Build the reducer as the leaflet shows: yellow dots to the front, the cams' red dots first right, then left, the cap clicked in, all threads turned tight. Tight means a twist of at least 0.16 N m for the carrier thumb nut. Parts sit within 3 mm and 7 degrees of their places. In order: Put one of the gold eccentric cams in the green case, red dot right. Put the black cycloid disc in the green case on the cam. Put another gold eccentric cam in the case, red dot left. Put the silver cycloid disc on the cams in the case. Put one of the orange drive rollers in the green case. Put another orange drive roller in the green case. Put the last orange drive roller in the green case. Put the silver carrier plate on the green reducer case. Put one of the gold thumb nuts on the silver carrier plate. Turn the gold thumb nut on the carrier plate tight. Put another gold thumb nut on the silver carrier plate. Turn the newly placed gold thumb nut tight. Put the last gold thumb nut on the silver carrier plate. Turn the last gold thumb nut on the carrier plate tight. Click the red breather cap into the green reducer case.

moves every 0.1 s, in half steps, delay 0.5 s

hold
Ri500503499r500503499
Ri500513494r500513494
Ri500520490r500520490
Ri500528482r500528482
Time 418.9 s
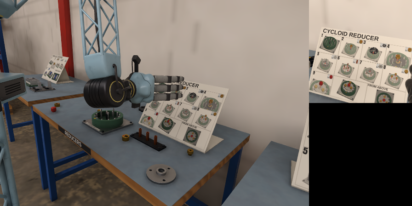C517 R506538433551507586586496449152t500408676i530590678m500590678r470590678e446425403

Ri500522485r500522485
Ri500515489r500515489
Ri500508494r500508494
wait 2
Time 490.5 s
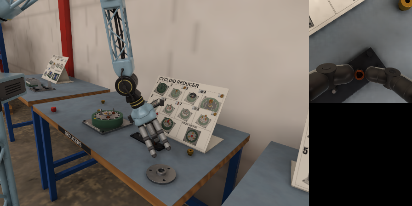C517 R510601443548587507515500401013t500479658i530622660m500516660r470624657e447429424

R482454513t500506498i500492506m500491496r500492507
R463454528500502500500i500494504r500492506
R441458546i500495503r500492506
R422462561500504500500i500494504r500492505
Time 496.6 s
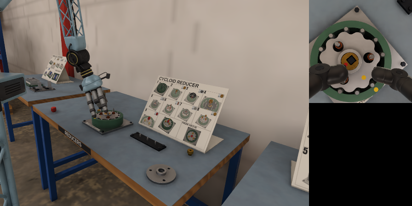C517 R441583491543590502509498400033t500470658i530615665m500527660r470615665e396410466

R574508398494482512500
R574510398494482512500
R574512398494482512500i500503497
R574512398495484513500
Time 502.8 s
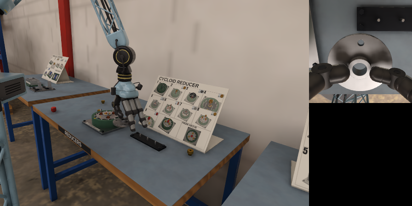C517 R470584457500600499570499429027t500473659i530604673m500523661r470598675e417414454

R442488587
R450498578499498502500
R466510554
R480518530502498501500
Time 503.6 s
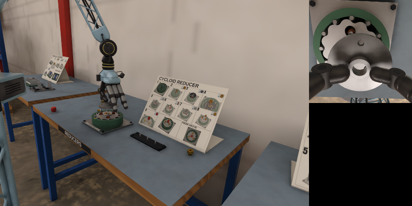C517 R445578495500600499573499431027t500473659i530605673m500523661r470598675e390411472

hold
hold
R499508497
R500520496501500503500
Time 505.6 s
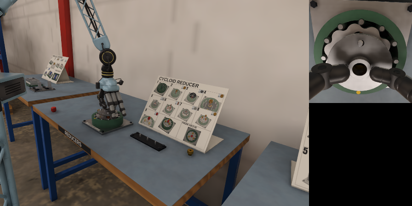C517 R443589497498600501572502431027t500473659i530605672m500523661r470598675e396417476

R498502499t500514492i500502498m500478488
R498504499t500505498i500501499m500492497
Rt500499500i500501500m500500501
Rm500501500
R500502500t500499500i500503498
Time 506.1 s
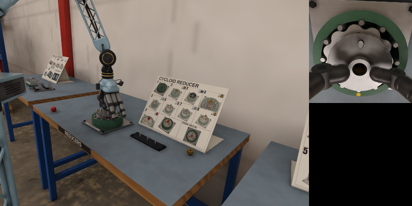C517 R443590497498600501572502431027t500473659i530605672m500523661r470598675e397417477

R500496500
R500478500t500498500m500503500r500502499
R496458503500496500500t500496500i500509494m500505500r500512493
R490448515500484500500t500497500i500513491m500504500r500515491
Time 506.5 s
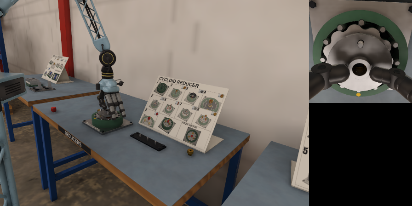C517 R443590497499600501572502431027t500472659i530603674m500523661r470598675e397417477

R484452532498466499500t500498499i500516488r500514491
R470474559498440499500t500500499i500512490r500512491
R457496581501418498500i500506495r500510492
R453520593501406498500i500505496r500510492
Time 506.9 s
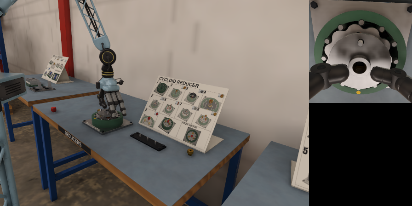C517 R443587497498600501573502431030t500471659i530605672m500525661r470599675e396416476

R451536596500402500500i500505496
R450548594500404500500i500504496
R453552588500410500500i500503497
R458550578502420501500r500501499
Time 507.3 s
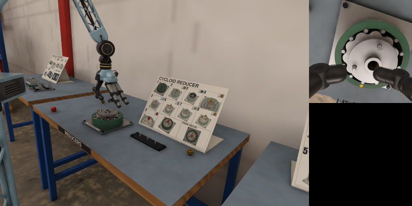C517 R438579506499600501591501459035t500469658i530619662m500528661r470616664e388411474

R465548565502434501500
R478542543503456499500
R487532525503474499500
R493518510
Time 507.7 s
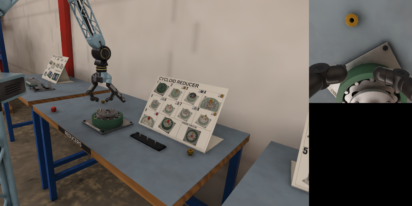C517 R427587527500600499595500530035t500469658i530623658m500528661r470624658e389418481

R499506502502498501500
hold
hold
R500522500
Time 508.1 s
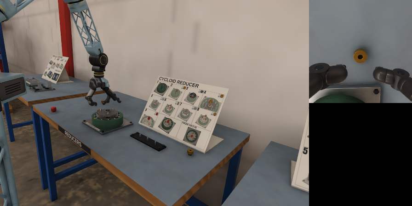C517 R421597539500600499574500568035t500469658i530624657m500528661r470625657e391427490

R501542498t500502500m500498499
R501544498500502500500t500505500m500494499
R500528500
R498514499m500495500
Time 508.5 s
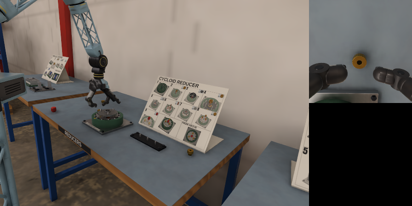C517 R420598540500600500571500570035t500469658i530624657m500528661r470625657e392429491

Rt500503500m500495500
Rt500498500m500495500
Rm500495500
Rt500500499i500499501m500498498r500499501
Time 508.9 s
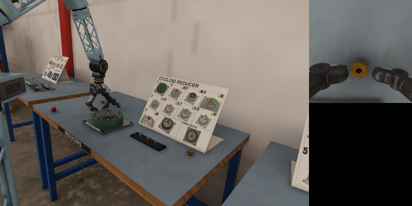C517 R421606539500600500572500569030t500472657i530625657m500525660r470625657e394433494

Rt500504498i500493506m500496497r500495504
R501496498500498500500t500507497m500493496r500493506
R502476496500492500500i500492506r500493506
R505450491500482500500t500507498i500492506m500492497r500492506
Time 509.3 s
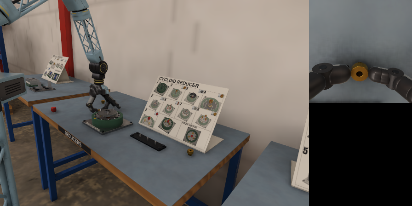C517 R420607539500600500572500569024t500473658i530625657m500520660r470625657e395435495

R514434473500450500500i500492506r500492506
R523434455500418500500i500492505r500492506
R526444448500402500500i500492505m500491496r500492505
R525456446499398502500i500492505r500492505
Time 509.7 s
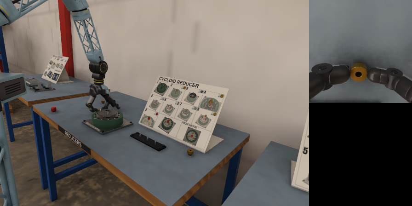C517 R421606539500600500571500570021t500474657i530619662m500519659r470620661e395435495

R524468447499398502500i500492505
R527474446499398502500i500492505r500493504e560482425
R527478446500400500500e559486427
R524480447500402500500
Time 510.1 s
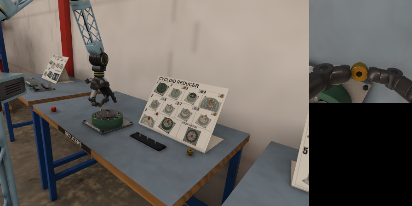C517 R424593533501600501534499594021t500475657i530609668m500519659r470611668e398425484

R524484449499404502500i500498501r500496502
R524486452499406502500
R524488452500406500500
R523490451500408500500
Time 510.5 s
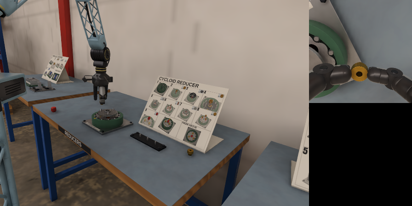C517 R429586521500600500458500591021t500475657i530600674m500519659r470603673e410418468

R522490453500410500500i500499500r500498501
R523492454499410502500
R523494454499410502500
R522496453500412500500i500498501
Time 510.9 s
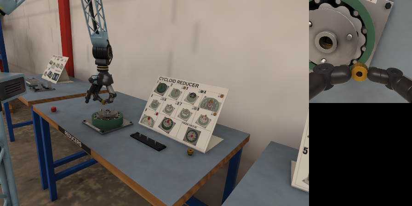C517 R435583510500600500408500540021t500475657i530598675m500519659r470599675e421416453

R522498453500414500500
R521500454500416500500
R518506464500432500500e533520443
R510512476502454501500e529520461
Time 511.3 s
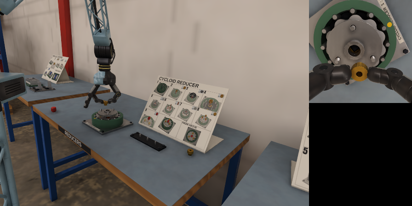C517 R440581500500600500404500472021t500475657i530597676m500519659r470597676e430416438

R505510489499476502500e515512483
R502502496500492500500e504504497
R500500500
hold
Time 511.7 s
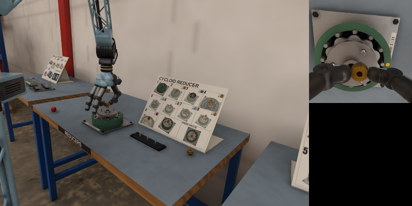C517 R445581490501600500440500420021t500475657i530595676m500519659r470597676e437418424

hold
hold
R498512499503500499500
R498524499505500498500
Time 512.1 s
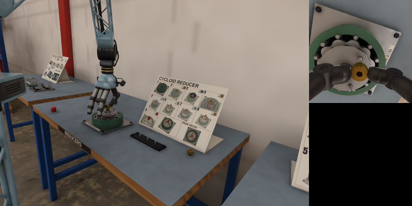C517 R446582488500600500453500412021t500475657i530595677m500519659r470597676e441421419

R497524501
R498518499
R500514500
R500512500
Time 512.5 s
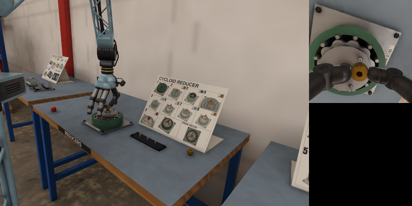C517 R446583488500600500453501412021t500475657i530595677m500519659r470597676e441421419

hold
hold
R500502500500540500500
R500502500499580502500
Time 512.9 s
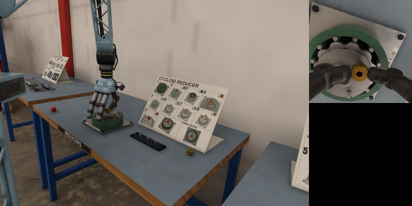C517 R445588488501600503453503412021t500475657i530595677m500519659r470597676e442423421

R499500502499596502500
R499500502499600502500
R499500502499604502500
R499500502497606501500
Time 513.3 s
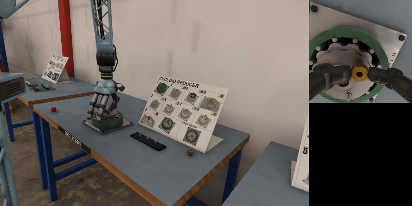C517 R445589488501600503450503413020t500475657i530595677m500519659r470597676e443423422

R500500500497606501500
R502502501497608501500
R502502501497612501500
R500500500497614501500
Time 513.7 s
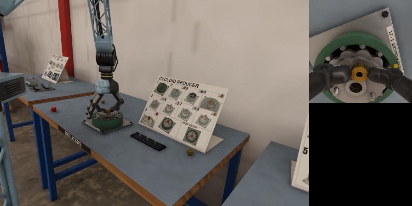C517 R445589488501600502405501469020t500476657i530595677m500519659r470597676e436419431

R500500500500616500500
R500502500500618500500
R501500498498618499500
R501500498498618499500
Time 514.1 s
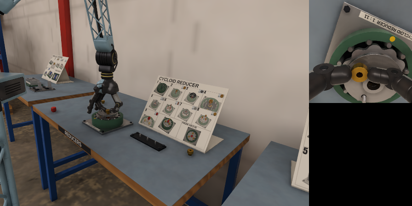C517 R445589488500600500412500548020t500476657i530595677m500519659r470597676e428416441

R501502498500618500500
R501502498500618500500
R499500497498618499500
R498500499498616499500
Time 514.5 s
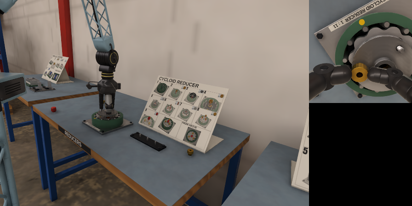C517 R446589489500600500482500598020t500476657i530595677m500519659r470597676e420414450

R498502499499616497500
R498502499501618498500
R498500499500618500500
R498500499500618500500e466508536
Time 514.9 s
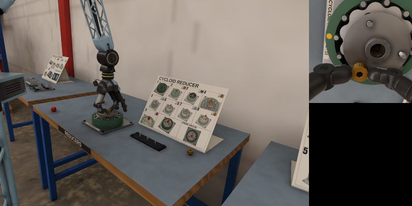C517 R446589488500600500566500576020t500476657i530595677m500519659r470597676e413414458

R498502499498616499500
R498502499498614499500
R497500501499614497500
R497500501499610497500
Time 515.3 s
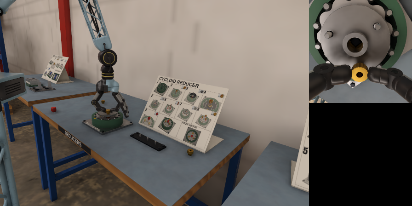C517 R446589488500600500600500496020t500476657i530595677m500519659r470597676e405414466

R497500501500604500500
R499502502500600500500
R499502502498600499500
R499500502498598499500
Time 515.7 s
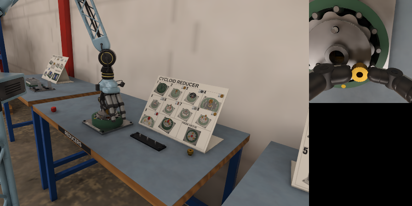C517 R446589488500600500561500421020t500476657i530595677m500519659r470597676e397416475

R499500502499596497500
R499500502501594498500
R499502502500592500500t500502499m500495498
R501502503500592500500t500500499m500499500
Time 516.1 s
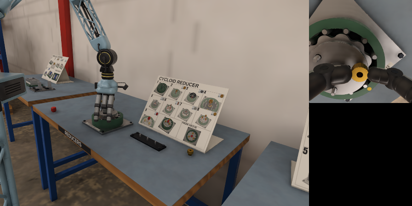C517 R446589488500600500486500401020t500476657i530595677m500519659r470597676e388420484

R501500503500584500500t500499500m500501500
R499500502500552500500
Rt500499500m500501499
R501502498498502499500t500498500
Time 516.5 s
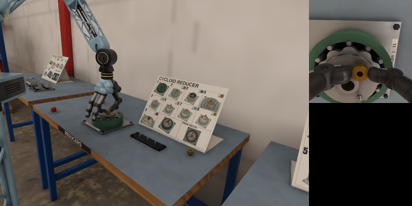C517 R445589488500600500424501436020t500476657i530595677m500520660r470597676e380425492

hold
R500500500
R500498500500492500500t500500501
R500496500499460502500t500501500
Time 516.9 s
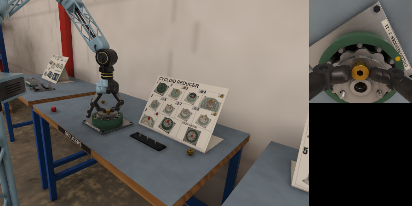C517 R445589488500600500402500480023t500475657i530595677m500522660r470597676e374430498

R501492498499424502500
R501488498502406501500
R501488498502402501500
R500490500500402500500
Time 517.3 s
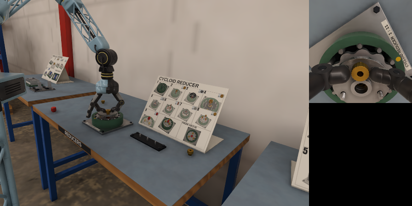C517 R445589488501600500402501479025t500474657i530595677m500522659r470597676e373430498

R499494502500402500500i500515492m500501500r500514492
R500496500500402500500t500500501i500517491m500501501r500517490
R501500498500400500500i500517490r500516490
R500500500499398502500i500514490r500514490
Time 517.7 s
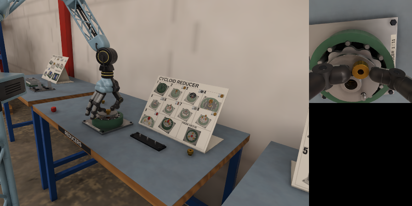C517 R445587488500600500428500430025t500474657i530595677m500522659r470597676e378425493

R500500500499398502500i500510492r500512490
R500500500502396501500i500511491r500510492
R498500499502394501500r500506495
R501498498500390500500
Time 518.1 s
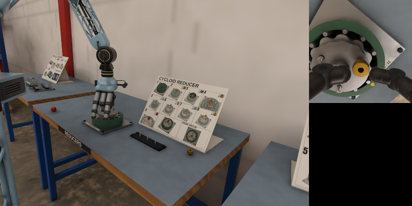C517 R445586488500600500495500400025t500474657i530608670m500523660r470609669e385419484

R498500499499388502500i500502498
R498500499501386503500
R500500500502384501500
R500498500502382501500e542492452
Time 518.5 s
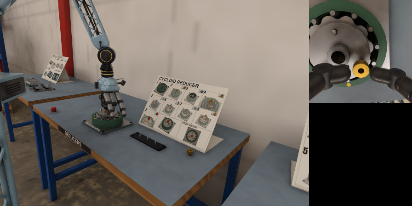C517 R446587488500600500567500426026t500474658i530621660m500523660r470623658e393415476

R498500499499382502500
R501500498499382502500
R500500500502384501500
R500500500502384501500
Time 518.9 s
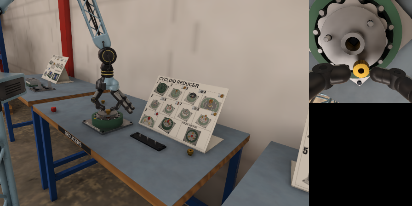C517 R446586488500600500600500503026t500474658i530624657m500523660r470624657e401413468

R501500498500382500500
R500500500499382502500
R500500500501384503500
R501500498502384501500
